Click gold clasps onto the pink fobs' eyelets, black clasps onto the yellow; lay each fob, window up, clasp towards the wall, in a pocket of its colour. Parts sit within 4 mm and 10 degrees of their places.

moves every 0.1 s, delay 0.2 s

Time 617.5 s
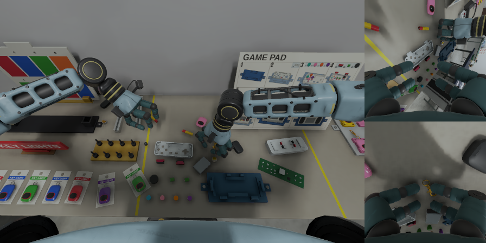C556 R527637311489599487574500433016t519484608i519516608m481516609r481484609e599553292 L476609318564571471564429471038t519527611i519473611m481473611r481527611e389565278 E500556

Rt500504501i500496501m500495500r500505500
Rt500504501i500496501m500495500r500505500
Rt500504501i500496501r500505500
Rt500504501i500496501m500495500r500505500
Rt500504501i500498501m500496500r500504500
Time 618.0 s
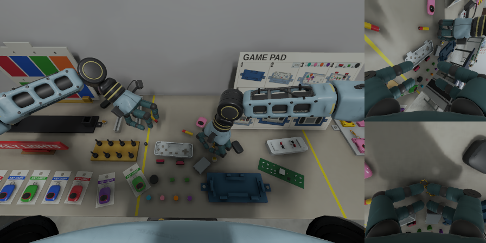C556 R527637311489599487574500433001t519492608i519509608m481508609r481492609e599553292 L476609318564571471564429471038t519527611i519473611m481473611r481527611e389565278 E500556

Rt500499500i500499500m500499499r500501499
Rt500499499i500498498m500498497r500502497
Rt500501499i500496498m500496497r500504497
Ri500497499
hold
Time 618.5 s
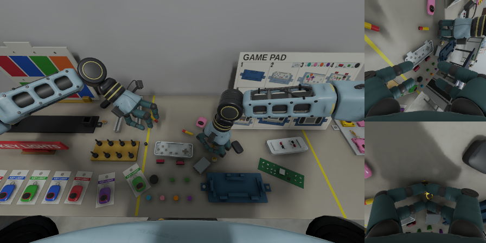C557 R527637310489599487574500433000t519493607i519508607m481507608r481494609e599553292 L476609318564571471564429471038t519527611i519473611m481473611r481527611e389565278 E500556

hold
R500500499500500500500
hold
hold
hold
R500500499
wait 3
Rm500498499r500503498
Rt500501500i500498499m500499499r500501499
Rt500499500i500501500m500501500r500499500
Rt500497500i500503500m500503500r500496500
Rt500495500i500505500m500505500r500495500
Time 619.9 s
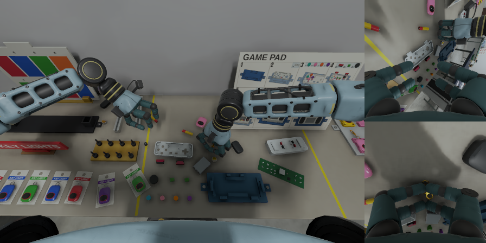C557 R527637310489599488574500433000t519493608i519508608m481507609r481494609e599553292 L476609318564571471564429471038t519527611i519473611m481473611r481527611e389565278 E500556

Rt500490501i500510501m500509500r500490500
Rt500489501i500511501m500508500
Rt500490501i500510501
Rt500493501i500508501r500498500
hold
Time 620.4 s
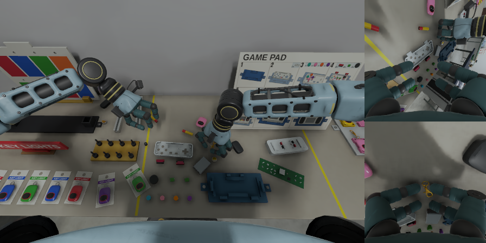C557 R527637310489599487574500433017t519484608i519517608m481515609r481484609e599553292 L476609318564571471564429471038t519527611i519473611m481473611r481527611e389565278 E500556

R501501499t500500501i500499500m500498499r500502498
R501501499499500501500t500503500i500495499m500496498r500504498
hold
R501500498
Rt500501500
Rt500501502i500500502m500503502r500497502
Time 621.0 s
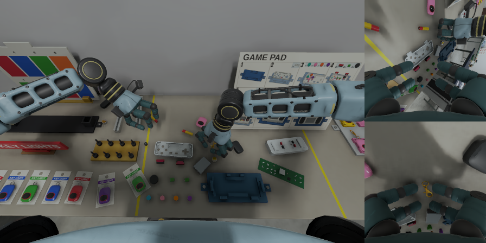C557 R527637310488598487574500433019t519482608i519518608m481514608r481486608e599553291 L476609318564571471564429471038t519527611i519473611m481473611r481527611e389565277 E500556

hold
hold
hold
Rr500499500
hold
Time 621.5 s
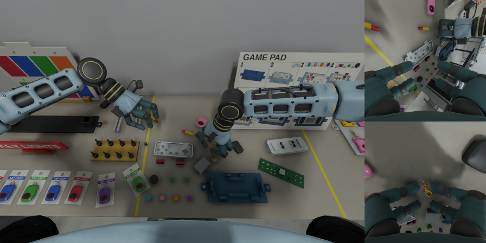C557 R527637310488598487574500433016t519484609i519516609m481516609r481484609e600553291 L476609318564571471564429471038t519527611i519473611m481473611r481527611e389565277 E500556

hold
R500498499
R500494499
R500490499500501500500
R500487500500503500500
R499490504500510501500
R498494508499518502500
R497498513498529504500
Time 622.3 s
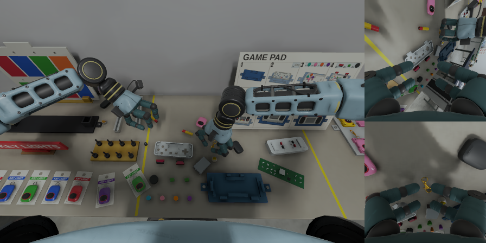C557 R527633311487598487571500430017t519484610i519517609m481516609r481483609e600552291 L476609318564571471564429471038t519527611i519473611m481473611r481527611e389565277 E500556

R497500515497535505500
R497500514497533505500e505503496
R498500510498525504500e504500497
R499501506499515502500
R499503502
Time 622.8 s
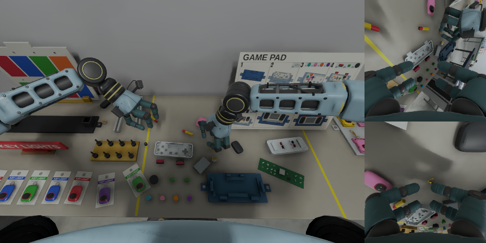C557 R526633316478597491538500408017t519484610i519517609m481516609r481483609e602553289 L476609318564571471564429471038t519527611i519473611m481473611r481527611e389565277 E500556

R500507500 L500499499
R500510499
R500509499
R500507499
hold
